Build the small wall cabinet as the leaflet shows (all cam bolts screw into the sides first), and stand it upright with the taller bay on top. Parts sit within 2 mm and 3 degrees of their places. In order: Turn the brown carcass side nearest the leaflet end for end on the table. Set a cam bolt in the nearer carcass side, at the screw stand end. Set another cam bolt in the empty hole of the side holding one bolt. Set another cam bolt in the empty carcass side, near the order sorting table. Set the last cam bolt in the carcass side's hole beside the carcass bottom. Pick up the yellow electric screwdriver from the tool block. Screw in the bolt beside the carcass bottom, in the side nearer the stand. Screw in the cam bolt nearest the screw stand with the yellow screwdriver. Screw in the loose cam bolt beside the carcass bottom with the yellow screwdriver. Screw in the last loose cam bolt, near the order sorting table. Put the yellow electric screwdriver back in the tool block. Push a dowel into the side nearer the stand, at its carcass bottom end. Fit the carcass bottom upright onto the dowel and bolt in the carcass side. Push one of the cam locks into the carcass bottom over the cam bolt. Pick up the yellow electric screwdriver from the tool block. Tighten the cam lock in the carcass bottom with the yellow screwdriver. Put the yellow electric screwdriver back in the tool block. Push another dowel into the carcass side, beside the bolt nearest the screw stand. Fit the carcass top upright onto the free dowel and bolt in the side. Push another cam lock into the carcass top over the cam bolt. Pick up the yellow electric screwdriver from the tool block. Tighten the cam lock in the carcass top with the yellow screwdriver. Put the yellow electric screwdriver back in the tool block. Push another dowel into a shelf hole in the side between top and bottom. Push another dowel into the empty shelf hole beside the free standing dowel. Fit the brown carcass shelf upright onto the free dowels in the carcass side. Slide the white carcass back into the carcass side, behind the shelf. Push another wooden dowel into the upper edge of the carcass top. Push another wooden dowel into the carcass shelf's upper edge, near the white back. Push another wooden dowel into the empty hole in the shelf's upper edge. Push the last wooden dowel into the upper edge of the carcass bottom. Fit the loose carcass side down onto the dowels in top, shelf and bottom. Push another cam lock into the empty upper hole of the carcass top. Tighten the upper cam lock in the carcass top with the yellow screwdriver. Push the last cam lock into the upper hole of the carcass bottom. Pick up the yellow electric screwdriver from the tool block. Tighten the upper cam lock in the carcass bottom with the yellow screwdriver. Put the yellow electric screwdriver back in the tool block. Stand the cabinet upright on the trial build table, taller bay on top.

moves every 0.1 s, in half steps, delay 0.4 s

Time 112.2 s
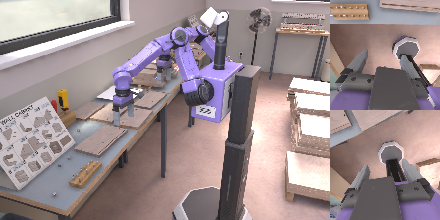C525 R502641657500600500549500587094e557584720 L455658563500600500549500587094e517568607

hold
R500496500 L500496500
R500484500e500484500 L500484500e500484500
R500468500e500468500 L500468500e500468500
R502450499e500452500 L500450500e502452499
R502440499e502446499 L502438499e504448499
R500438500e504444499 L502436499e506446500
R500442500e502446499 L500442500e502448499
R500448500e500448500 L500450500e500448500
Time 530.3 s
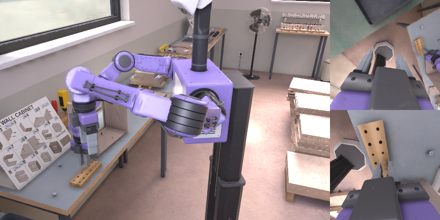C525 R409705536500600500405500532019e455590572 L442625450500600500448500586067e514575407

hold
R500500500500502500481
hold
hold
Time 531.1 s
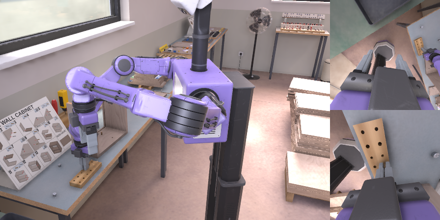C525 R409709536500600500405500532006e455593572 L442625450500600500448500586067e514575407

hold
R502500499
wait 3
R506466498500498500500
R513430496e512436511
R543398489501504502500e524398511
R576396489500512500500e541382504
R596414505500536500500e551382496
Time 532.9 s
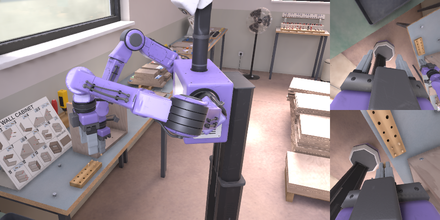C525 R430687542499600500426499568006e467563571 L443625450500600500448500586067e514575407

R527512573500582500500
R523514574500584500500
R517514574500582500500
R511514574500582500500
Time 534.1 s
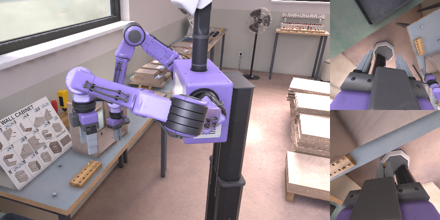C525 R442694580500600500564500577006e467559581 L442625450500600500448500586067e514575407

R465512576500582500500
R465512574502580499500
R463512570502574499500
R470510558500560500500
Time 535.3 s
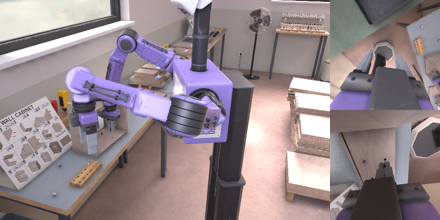C525 R429700612500600500595500468006e460569592 L442625450500600500448500586067e514575407

R502528499499502498500
R502532499
R502528499
R500518500
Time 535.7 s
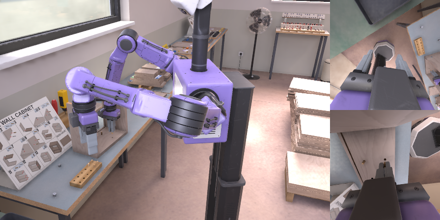C525 R429700612500600500595500468006e459570592 L442625450500600500448500586067e514575407

R502514499
hold
R500504500
hold
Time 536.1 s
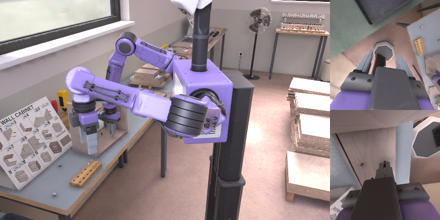C525 R429704612501600500594499467006e458573593 L442625450500600500448500586067e514575407

hold
hold
R503504503
R503508503
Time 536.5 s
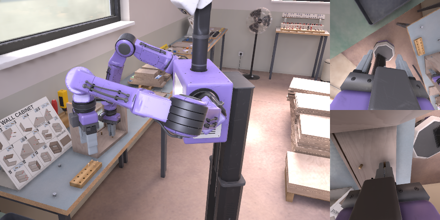C525 R429706612500600500594500467006e457574593 L442625450500600500448500586067e514575407

R503510503
R503512503502500499513
hold
hold
hold
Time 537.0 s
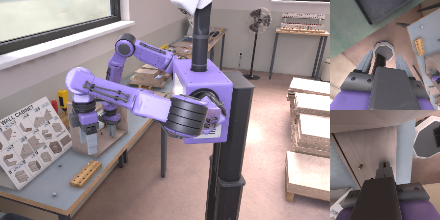C525 R429707612500600500594500467006e457575594 L442625450500600500448500586067e514575407

R500496500
R500486500
R500476500
R500472500
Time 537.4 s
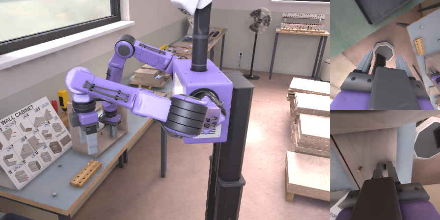C525 R429708613500600500594500467019e456576594 L442625450500600500448500586067e514575407

R500476500
R500484500
hold
hold
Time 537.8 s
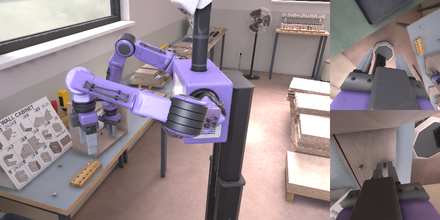C525 R429706612500600500594500467019e457574593 L442625450500600500448500586067e514575407

R500500500500500500481
hold
hold
hold
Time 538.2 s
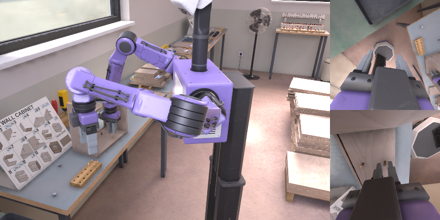C525 R429703612500600500594500467019e458572593 L442625450500600500448500586067e514575407

hold
R500506500
R500514500
R500520500
R501522502
R501524502
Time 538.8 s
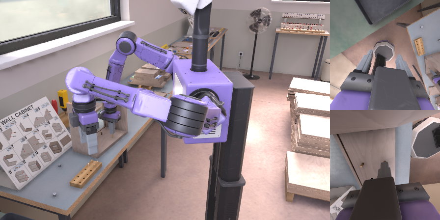C525 R429703612500600500594500467000e458572592 L442625450500600500448500586067e514575407

R501524502
R501522502
hold
hold
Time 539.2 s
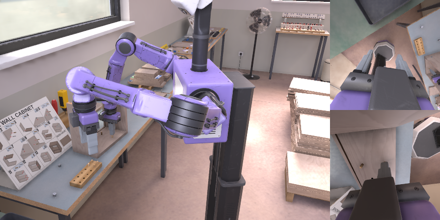C525 R429705612500600501594500467000e457574593 L443625450500600500448500586067e514575407

hold
R501482502
R499444504500500500500
R492394509
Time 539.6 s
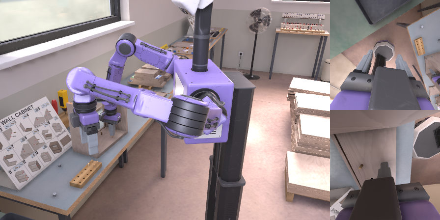C525 R429706612500600501594501467000e457574594 L443625450500600500448500586067e514575407

R487360512
R482344516
R479340519
R476342522
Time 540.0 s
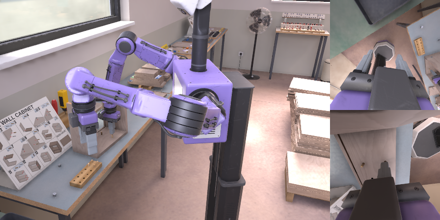C525 R429701613500600500594500467000e458572593 L442625450500600500448500586067e514575407

R472342525
R474340525
R476340522
R478344522
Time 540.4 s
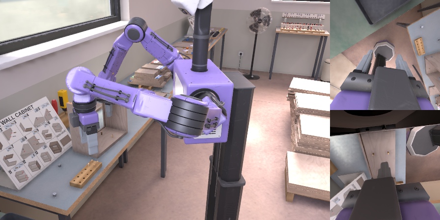C525 R426674615499600501594501467000e469556588 L443625450500600500448500586067e514575407

R477356520
R481380519
R484410516
R490446509
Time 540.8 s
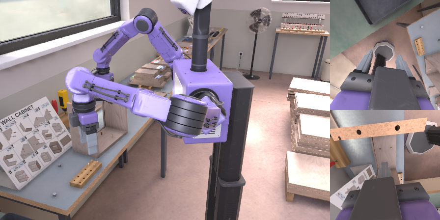C525 R421647620499600501594501467000e481545584 L442625450500600500448500586067e514575407

hold
R500494500
hold
hold
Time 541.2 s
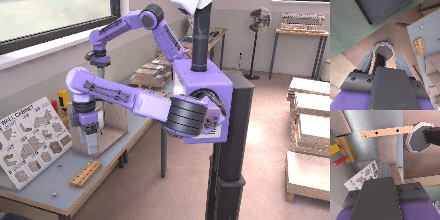C525 R418626623499600501594501467000e487541585 L442625450500600500448500586067e514575407

B500500499
B500500494
B500500487
B500500478
L499500503 B500500471
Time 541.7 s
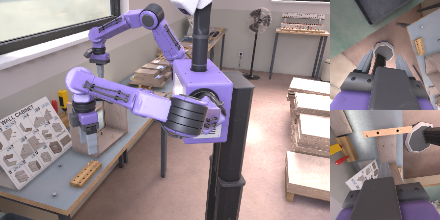C525 R418625623500600501594501467000e487541585 L442625450500600500448500586067e514575407

R501500504 B500500464
B500500458
B500500452
R503500501 L501498502 B500500446
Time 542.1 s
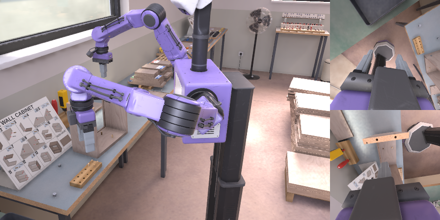C525 R422625628500600501593501463000e489541587 L439625454500600500452500588067e510575408

B500500440
B500500435
L501500502 B500500430
L501500502 B500500426
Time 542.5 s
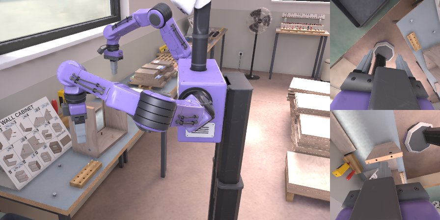C525 R435625643500600501588501452000e496541594 L430625469500600500463500593067e496575414

R503500501 L501500502 B500500422
B500500419
R503500501 B500500416
B500500413
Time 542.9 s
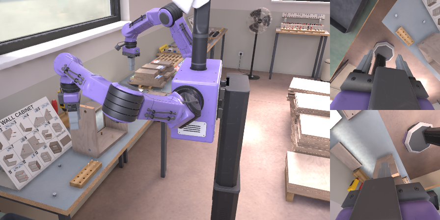C525 R461625666500600501575501434000e512541605 L419625497500600500484500599067e469575430

B500500412
B500500411
B500500411
B500500411
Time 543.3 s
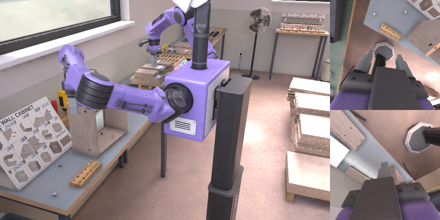C525 R491625681500600501560501420000e525541610 L414625524500600500505500600067e452574445

B500500412
B500500414
B500500416
B500500419
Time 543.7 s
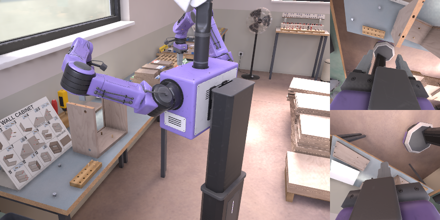C525 R535625691500600501534501406000e551541613 L417625563500600500533500594067e430574480

B500500422
B500500426
B500500430
B500500435
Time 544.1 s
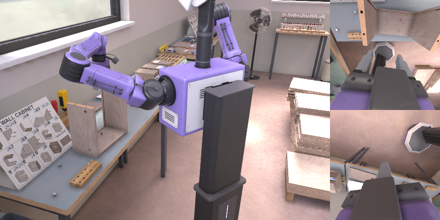C525 R570625690500600501514501401000e565541612 L427625590500600500553500585067e422574503

B500500441
L499500498 B500500447
R498500501 B500500452
B500500458
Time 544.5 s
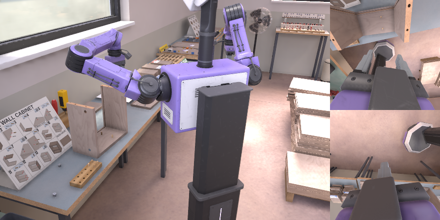C525 R602625682500600501492501400000e582541606 L441625614500600500569500572067e418574531

B500500465
R498498501 L497500499 B500500473
B500500480
R496498499 B500500487
